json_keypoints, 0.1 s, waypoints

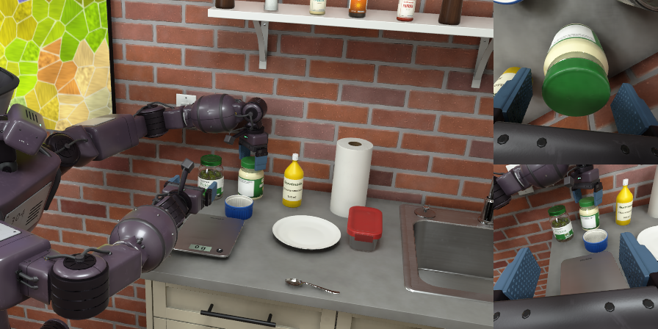R 598 189 204, 9 100 -1, 100 -9 -1, 94. L 670 593 127, 0 0 -100, -66 75 0, 94. Camera 995 -1098 832, -18 90 -39, 98 21 4
{"right": {"points": [587.9, 69.0, 205.6, 541.7, 193.6, 204.4, 655.2, 183.6, 203.5]}, "left": {"points": [670.3, 592.5, 247.4, 632.9, 636.0, 127.6, 708.0, 550.1, 127.3]}}

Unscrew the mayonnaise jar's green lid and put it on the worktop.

{"right": {"points": [587.8, 68.7, 205.8, 541.5, 193.2, 204.6, 655.1, 183.3, 203.7]}, "left": {"points": [669.8, 593.2, 247.5, 646.1, 621.2, 127.4, 694.9, 565.5, 127.7]}}
